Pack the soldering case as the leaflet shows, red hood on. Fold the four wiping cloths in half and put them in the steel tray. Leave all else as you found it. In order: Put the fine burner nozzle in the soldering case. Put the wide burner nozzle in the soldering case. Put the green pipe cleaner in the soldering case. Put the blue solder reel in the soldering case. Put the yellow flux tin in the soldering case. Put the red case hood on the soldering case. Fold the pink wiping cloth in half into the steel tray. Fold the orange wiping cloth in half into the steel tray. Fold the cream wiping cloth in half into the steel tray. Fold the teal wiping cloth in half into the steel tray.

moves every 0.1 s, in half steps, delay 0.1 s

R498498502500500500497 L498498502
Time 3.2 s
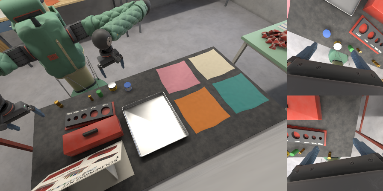C558 R345651314500600500418500443110e221615318 L444647388500600500418500443110e486612505

R503500508
R511502516500500500492
R519508529
R527512540500500500492
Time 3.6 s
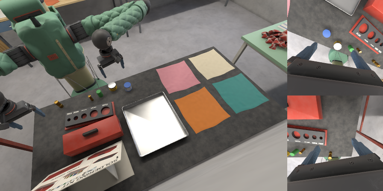C558 R347652316500600500418500443102e222615318 L444647388500600500418500443110e486612505

R537518550
R545522561500500500493e555496488
R551526568e561494489
R551524570500500498492e565494491
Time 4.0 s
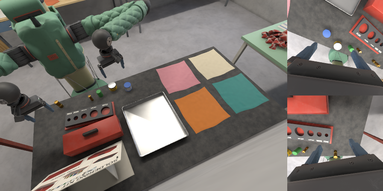C558 R357658329500600500418500443087e232614316 L444647388500600500418500443110e486612505

R549524569
R551524568500500500492
R551526568500500500500
R551526568500500500492e576498495
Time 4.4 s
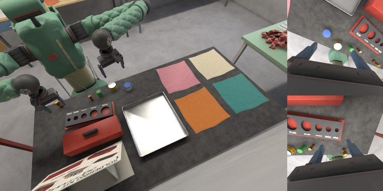C558 R366662341499600500417499444071e241613315 L444647388500600500418500443110e486612506

R549526569e572500495
R548524567500500498492e577502499
R551526568e579506498
R550526566502500500492e582504502
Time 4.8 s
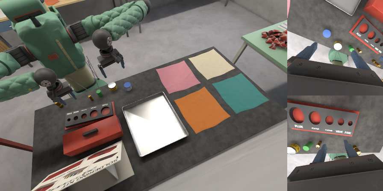C558 R379669356500600499418500443055e260612314 L444647388500600500418500443110e486612506

R551528568
R549528569
R541532558500500498500
R530538541500500498497
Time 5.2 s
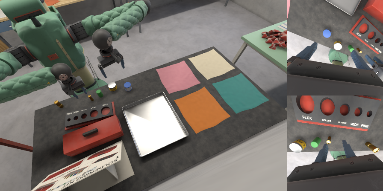C558 R389675369500600500418500443047e275612316 L444647388500600500418500443110e486612505

R517538527
R509530517
R502518510
R499508504
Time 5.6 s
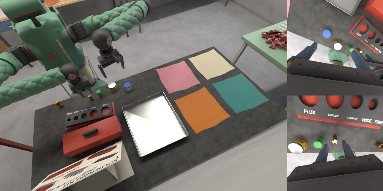C558 R392683374500600500417500444044e281615315 L444647388500600500418500443110e486612505

hold
hold
R498496500
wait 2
R496494501
hold
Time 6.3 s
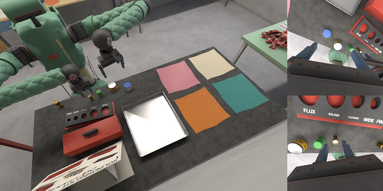C558 R392683374500600500418500443044e281615315 L444647388500600500418500443110e486612505

hold
hold
R496506501
R496516501e508510499
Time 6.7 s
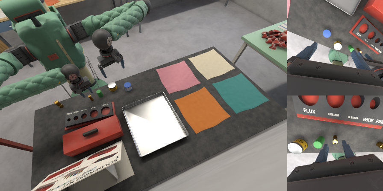C558 R392682374500600500418500443044e281615315 L444647388500600500418500443110e486612505

R496528501
R498534500
R498534500
R498528500
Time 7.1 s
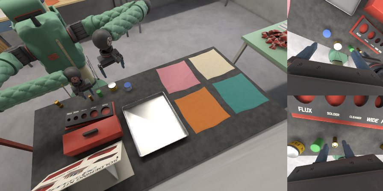C558 R392690374500600500418500443044e281618315 L444647388500600500418500443110e486612505

R496520501
R496514501
hold
R498500500
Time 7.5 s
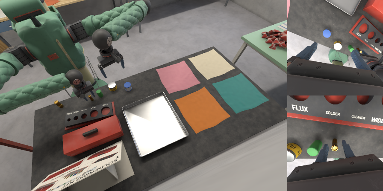C558 R392693374500600500418500443044e282621314 L444647388500600500418500443110e486612505

R498498500500500500496
hold
hold
R498498500500500500496
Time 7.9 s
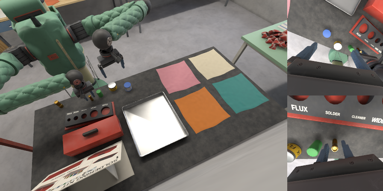C558 R392693373500600500418500443040e282621314 L444647388500600500418500443110e486612505

hold
R498496500500500500496
hold
R498496500500500498496
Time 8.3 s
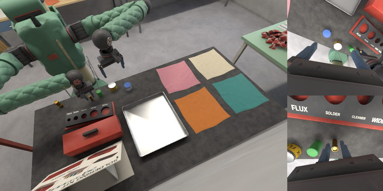C558 R392693373500600500418500443032e282621314 L444647388500600500418500443110e486612505

hold
R496498501500500500496
hold
R498498500500500500496
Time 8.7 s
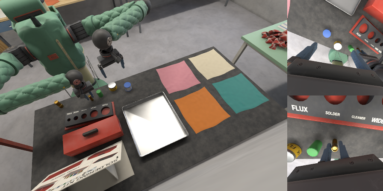C558 R392693373500600500418500443024e282621314 L444647388500600500418500443110e486612505

hold
R498498500500500500496
hold
R498498502500500500496
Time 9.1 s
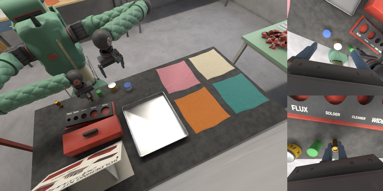C558 R392693373500600500418500443018e282621314 L444647388500600500418500443110e486612505

hold
hold
R496496501
hold
hold
R498498500
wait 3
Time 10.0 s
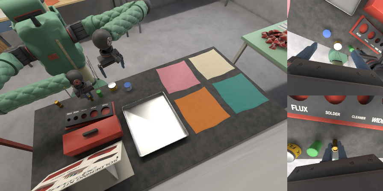C558 R392693373500600500418500443017e282621314 L444647388500600500418500443110e486612505

R498486500
R498474500
R498458500e499482504
R496448499
R490436490
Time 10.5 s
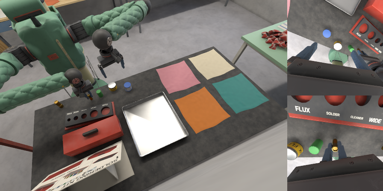C558 R392688373500600500418500443017e281616315 L444647388500600500418500443110e486612505

R482436479
R468452459
R457476443
R454492435e437512489
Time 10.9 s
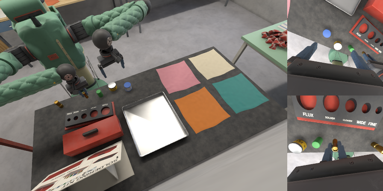C558 R387678367500600500418500443017e271614314 L444647388500600500418500443110e486612505

R452498433e437514491
R452498433e438514493
R452498433
R454496435
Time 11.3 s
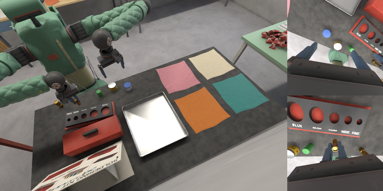C558 R378677353500600500418500443017e257616313 L444647388500600500418500443110e486612506

R454498435
R454498435
R454500435e447516499
R465510451
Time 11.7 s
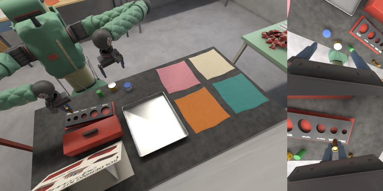C558 R369677340500600500418500443017e244620313 L444647388500600500418500443110e486612506

R476522468
R487530486
R495524495
R498512502
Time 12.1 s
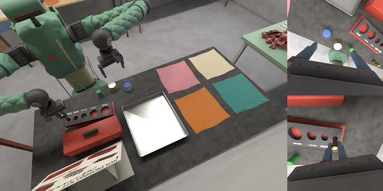C558 R365682334500600500418500443017e240622313 L444647388500600500418500443110e486612506

R498502502
hold
hold
R498502500 L498496500
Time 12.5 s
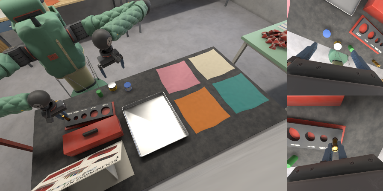C558 R364684334500600500418500443017e240623312 L444647388500600500418500443110e486612506

R498506502
R498510502
R498512502
R498514500
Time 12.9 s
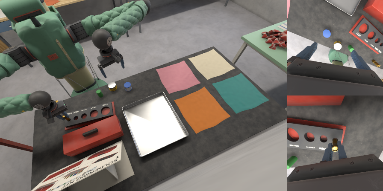C558 R365686334500600500418500443017e240624312 L444647388500600500418500443110e486612505

R498516500
R498516500
R498514500
R498510500
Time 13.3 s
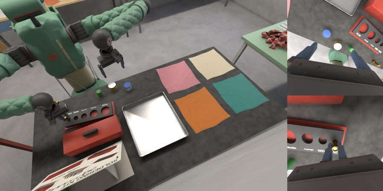C558 R365689334500600500418500443017e240626312 L444647388500600500418500443110e486612505

R498506502e508502499
R498502502
hold
hold
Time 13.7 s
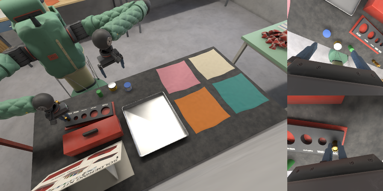C558 R365691334500600500418500443017e241625312 L444647388500600500418500443110e486612505

R498502500500500500518
hold
hold
hold
hold
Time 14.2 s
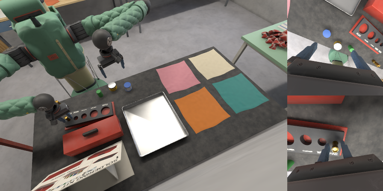C558 R365691334500600500418500443035e241626312 L444647388500600500418500443110e486612505

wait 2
R498486502
R498474502
R498456500
R496446501
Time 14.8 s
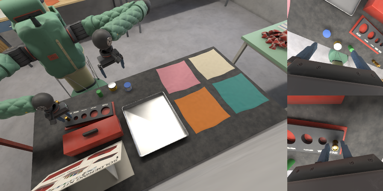C558 R365688334500600500418500443035e240624312 L444647388500600500418500443110e486612505

R491432508
R485428517500500500504e495472507
R467442534e479476508
R452464551500500500508e471486507
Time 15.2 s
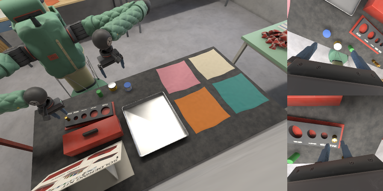C558 R363675336500600500418500443039e237618314 L444647388500600500418500443110e486612505

R443486559e465498506
R442494561500500500503e465502506
R442498561e467506506
R440498563502500500504e465504506
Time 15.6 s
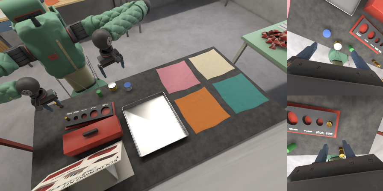C558 R353672346500600499418500443046e231617315 L444647388500600500418500443110e486613505

R442500563
R443502559
R457518546
R476532527
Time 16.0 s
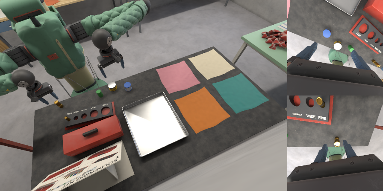C558 R340673360501600500418500443050e221618317 L444647388500600500418500443110e486612505

R490538512
R496530503
R498516502
R498502502
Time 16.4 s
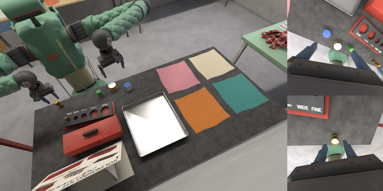C558 R338680362500600500418500443050e221621317 L444647388500600500418500443110e486612505

hold
hold
hold
hold
hold
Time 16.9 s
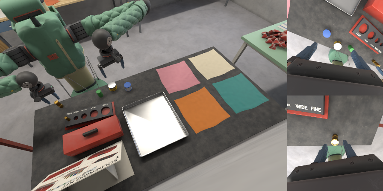C558 R338680362500600500418500443050e221621317 L444647388500600500418500443110e486612505

R500498502
hold
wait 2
R498506502
R498516502e508502499
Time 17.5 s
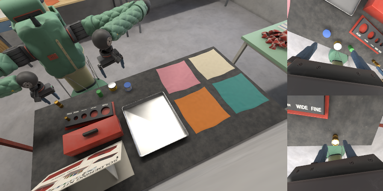C558 R339680362500600500418500443050e221621317 L444647388500600500418500443110e486612505

R498526502e510512496
R500530500e507516495
R498530500
R498524502
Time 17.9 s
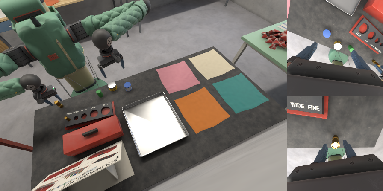C558 R339687363500600500418500443050e222623316 L444647388500600500418500443110e486612505

R498518502
R500512502
hold
hold
